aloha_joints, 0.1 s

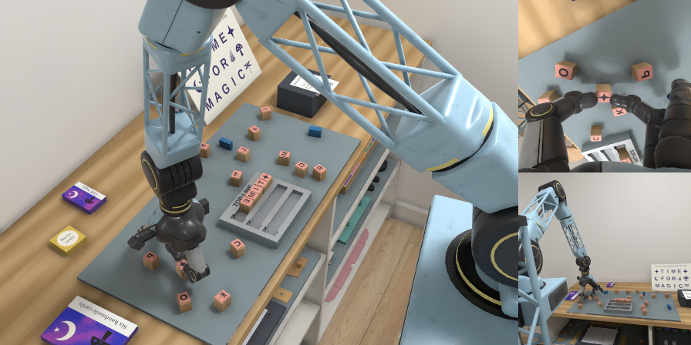R joints -5 48 -12 120 34 14 -3, 607 -65 47, 3 -3 -100, 83 -55 4, 18, tips 0 -23 158, 30 115 165, 0 18 160, -30 113 166. Torso joints 662. Base. Camera 199 599 996, 26 -69 -67, -94 -35 0
[-0.082, 0.831, -0.218, 2.092, 0.592, 0.240, -0.058, 0.12, 0.000, -0.023, 0.158, 0.030, 0.115, 0.165, 0.000, 0.018, 0.160, -0.030, 0.113, 0.166, 0.662, 0.000, 0.000, 0.000]

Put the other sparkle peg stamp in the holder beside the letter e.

[-0.050, 0.779, -0.224, 2.120, 0.553, 0.246, -0.105, 0.02, 0.000, -0.021, 0.157, 0.030, 0.111, 0.168, 0.000, 0.013, 0.158, -0.030, 0.107, 0.170, 0.662, 0.000, 0.000, 0.000]
